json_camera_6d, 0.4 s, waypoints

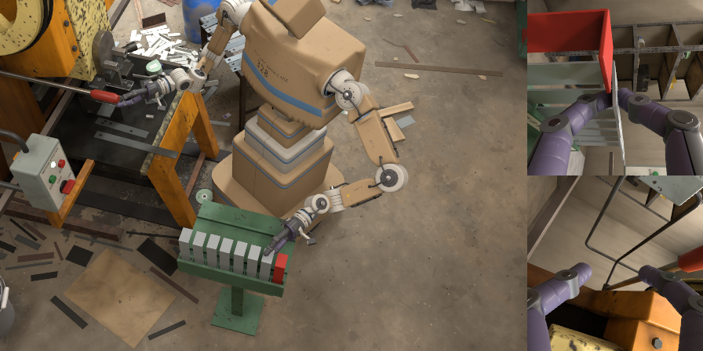R -503 -260 1873, -83 40 -38, 33 -19 -92, 42, tips 0 -30 146, 0 29 146. L 12 241 1630, -68 62 -38, 0 -53 -85, 0, tips 0 7 145, 0 -5 146. Base. Camera 1655, 5 -56 -83
{"right": {"position": [-0.503, -0.260, 1.873], "rotation": [0.445, 0.895, -0.027, 0.332, -0.194, -0.923], "gripper": 0.042, "thumb": [0.000, -0.030, 0.146], "index": [0.000, 0.029, 0.146]}, "left": {"position": [0.012, 0.241, 1.630], "rotation": [0.729, 0.581, -0.363, -0.002, -0.528, -0.849], "gripper": 0.000, "thumb": [0.000, 0.007, 0.145], "index": [0.000, -0.005, 0.146]}, "base": [0.000, 0.000, 0.000]}

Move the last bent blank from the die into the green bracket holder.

{"right": {"position": [-0.504, -0.260, 1.873], "rotation": [0.445, 0.895, -0.027, 0.332, -0.193, -0.923], "gripper": 0.042, "thumb": [0.000, -0.030, 0.146], "index": [0.000, 0.029, 0.146]}, "left": {"position": [0.012, 0.240, 1.629], "rotation": [0.729, 0.580, -0.364, -0.001, -0.530, -0.848], "gripper": 0.000, "thumb": [0.000, -0.020, 0.128], "index": [0.000, 0.032, 0.117]}, "base": [0.000, 0.000, 0.000]}
